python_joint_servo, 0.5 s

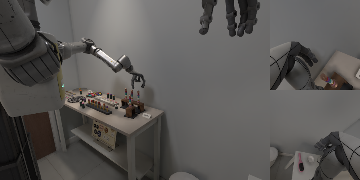R joints 26 125 -6 120 111 -59 34, 500 -454 1338, 0 0 -100, 100 0 0, 104, tips 9 -10 133, 25 112 135, 7 113 135, -11 113 131. L joints 79 76 -99 120 42 -51 86, 647 300 1012, 0 0 -100, -100 -3 0, 64, tips 12 -9 134, 25 -91 136, 7 -89 135, -11 -43 71. Torso joints 784. Base. Camera 169 -697 1298, 39 88 -27, 91 -42 -2
right.servo_j([0.449, 2.185, -0.098, 2.096, 1.931, -1.033, 0.591])
right.gripper.move(0.104)
right.move_thumb(0.009, -0.010, 0.133)
right.move_index(0.025, 0.112, 0.135)
right.move_middle(0.007, 0.113, 0.135)
right.move_ring(-0.011, 0.113, 0.131)
left.servo_j([1.381, 1.326, -1.724, 2.094, 0.728, -0.891, 1.504])
left.gripper.move(0.064)
left.move_thumb(0.012, -0.009, 0.134)
left.move_index(0.025, -0.091, 0.136)
left.move_middle(0.007, -0.089, 0.135)
left.move_ring(-0.011, -0.043, 0.071)
torso.move(0.784)
base.move(0.000, 0.000, 0.000)

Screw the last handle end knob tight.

right.servo_j([0.449, 2.185, -0.095, 2.095, 1.932, -1.035, 0.590])
left.servo_j([1.395, 1.245, -1.712, 2.109, 0.747, -1.188, 1.855])
left.gripper.move(0.030)
left.move_thumb(0.014, -0.028, 0.134)
left.move_index(0.025, -0.074, 0.136)
left.move_middle(0.007, -0.073, 0.135)
